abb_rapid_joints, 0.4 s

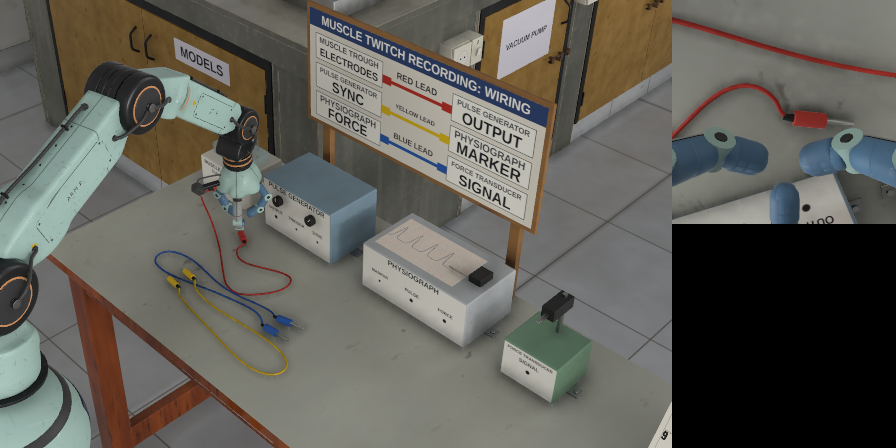R joints -14 51 71 1 46 -29, 607 163 79, 7 6 -100, 74 67 9, 21, tips 0 -19 133, 16 10 132, -16 10 132. Torso joints 289. Base. Camera -457 -1175 1308, 57 57 -59, 71 -71 1
MoveAbsJ [-13.6,51.5,71.2,1.4,45.7,-29.5], vmax, fine, tool0;
g_MoveTo 21.4;
Set_thumb [0.0,-19.1,132.6];
Set_index [16.0,9.6,132.2];
Set_middle [-15.8,9.5,132.1];
Set_torso [288.8];
Set_base [0.0,0.0,0.0];

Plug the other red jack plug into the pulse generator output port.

MoveAbsJ [-13.5,58.1,68.5,1.8,41.9,-35.4], vmax, fine, tool0;
g_MoveTo 22.0;
Set_thumb [0.0,-19.3,132.7];
Set_index [16.3,9.8,132.4];
Set_middle [-16.0,9.8,132.2];
Set_base [-0.1,0.0,0.0];
